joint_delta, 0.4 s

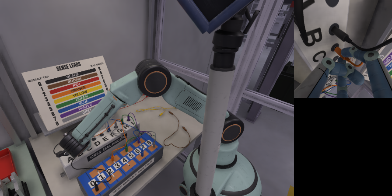R joints -59 44 88 -65 60 135, 435 418 132, 66 -29 -70, 57 -42 71, 18, tips 0 28 100, 8 0 141, -14 5 145. Torso joints 279. Base. Camera -166 573 742, 61 -58 -54, -68 -73 3

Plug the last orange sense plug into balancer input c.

R501501501500499501512t500501502i507504499m492504499 B500500500
